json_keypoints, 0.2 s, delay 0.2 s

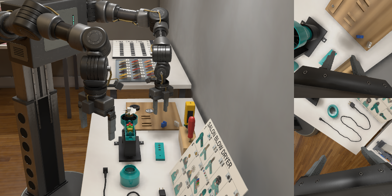R 670 -369 349, 0 0 -100, 100 -5 0, 110. L 567 194 152, 0 0 -100, 40 92 0, 48. Base. Camera 1305 -1054 900, -50 76 -43, 83 56 2
{"right": {"points": [670.0, -368.8, 469.1, 605.4, -365.8, 348.9, 735.2, -372.1, 349.2]}, "left": {"points": [566.6, 193.8, 272.4, 580.1, 225.1, 152.4, 553.1, 162.6, 152.4]}, "base": [0.0, 0.0, 0.000]}

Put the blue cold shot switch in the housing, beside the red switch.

{"right": {"points": [670.0, -369.2, 469.2, 605.4, -366.3, 349.0, 735.2, -372.6, 349.4]}, "left": {"points": [541.1, 281.2, 228.9, 548.7, 314.3, 108.8, 533.4, 247.9, 108.9]}, "base": [0.1, 0.0, 0.000]}
